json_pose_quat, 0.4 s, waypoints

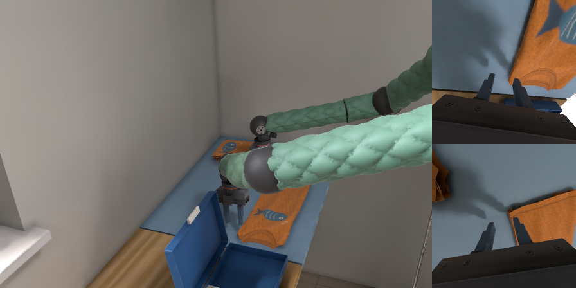R 695 -568 47, -11 2 -99, -98 18 11, 40. L 755 -203 48, -7 17 -98, -98 18 10, 40. Base. Camera 448 1051 1008, 25 -86 -45, -97 -25 -5
{"right": {"position": [0.695, -0.568, 0.047], "rotation": [0.038, 0.638, -0.768, -0.041], "gripper": 0.040}, "left": {"position": [0.755, -0.203, 0.048], "rotation": [0.029, -0.636, 0.766, 0.090], "gripper": 0.040}, "base": [0.000, 0.000, 0.000]}

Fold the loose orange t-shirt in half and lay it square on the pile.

{"right": {"position": [0.686, -0.564, 0.085], "rotation": [0.013, 0.596, -0.803, -0.015], "gripper": 0.042}, "left": {"position": [0.754, -0.215, 0.085], "rotation": [0.029, -0.596, 0.800, 0.066], "gripper": 0.042}, "base": [0.000, -0.001, 0.000]}
